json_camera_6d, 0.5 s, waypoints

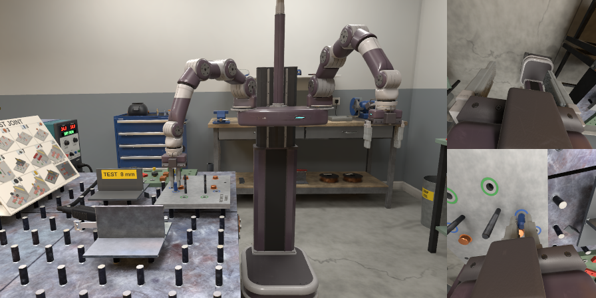R -197 142 1242, 1 98 19, -100 1 3, 15. L 563 -16 1073, 2 98 20, -100 1 3, 94. Base. Camera 481, -2 -98 -19
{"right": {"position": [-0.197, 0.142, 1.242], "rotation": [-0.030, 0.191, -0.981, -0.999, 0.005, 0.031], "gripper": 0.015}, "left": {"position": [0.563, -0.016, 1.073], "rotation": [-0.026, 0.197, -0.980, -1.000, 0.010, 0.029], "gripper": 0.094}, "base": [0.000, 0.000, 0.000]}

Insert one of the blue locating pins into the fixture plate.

{"right": {"position": [-0.196, 0.149, 1.243], "rotation": [-0.030, 0.190, -0.981, -0.999, 0.006, 0.032], "gripper": 0.007}, "left": {"position": [0.563, -0.016, 1.073], "rotation": [-0.026, 0.197, -0.980, -1.000, 0.009, 0.029], "gripper": 0.094}, "base": [0.000, 0.000, 0.000]}
